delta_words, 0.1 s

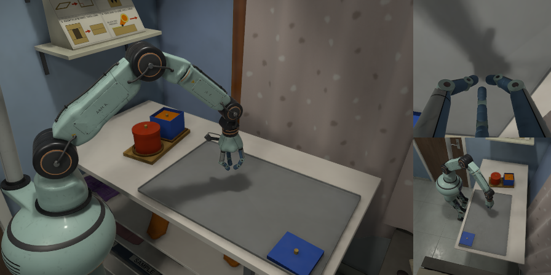R 85 750 1060, 5 100 4, 77 -6 64, 17, tips 0 -17 146, 14 8 146, -14 8 147. Base. Camera 862, -1 51 86, 100 2 0

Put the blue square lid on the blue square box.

R right 24 down 6 near 47 cw 1 tipright 1 open 1t500500500i500500500m499500499 B500500500
